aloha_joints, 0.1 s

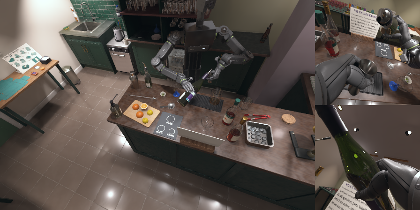R joints 56 45 -70 98 -51 -38 127, 675 -136 305, 85 38 -36, 42 -9 90, 65, tips 15 3 105, 16 82 104, 3 80 105, -11 80 102, -23 80 90. L joints 56 39 -51 115 69 -70 86, 485 16 265, -27 -73 -63, -93 3 37, 5, tips 12 -28 104, 19 -47 105, 5 -43 104, -9 -35 47, -18 -35 43. Torso joints 924. Base. Camera 1430 -316 1141, -61 -8 -79, 0 99 -10
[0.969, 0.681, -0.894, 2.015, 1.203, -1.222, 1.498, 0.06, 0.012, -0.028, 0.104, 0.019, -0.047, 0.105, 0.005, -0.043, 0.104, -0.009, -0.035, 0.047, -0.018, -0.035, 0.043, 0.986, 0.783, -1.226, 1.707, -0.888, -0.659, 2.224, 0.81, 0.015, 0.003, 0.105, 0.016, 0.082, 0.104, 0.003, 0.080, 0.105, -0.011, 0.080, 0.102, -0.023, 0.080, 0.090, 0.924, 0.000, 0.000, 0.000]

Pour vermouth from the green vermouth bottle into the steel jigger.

[0.967, 0.683, -0.893, 2.018, 1.202, -1.221, 1.499, 0.00, 0.014, -0.037, 0.101, 0.019, -0.041, 0.103, 0.005, -0.041, 0.102, -0.009, -0.036, 0.047, -0.018, -0.035, 0.043, 1.010, 0.826, -1.228, 1.700, -1.032, -0.597, 2.213, 0.62, 0.014, 0.053, 0.092, 0.017, 0.067, 0.106, 0.004, 0.062, 0.103, -0.010, 0.074, 0.102, -0.023, 0.081, 0.090, 0.924, 0.000, 0.000, 0.000]
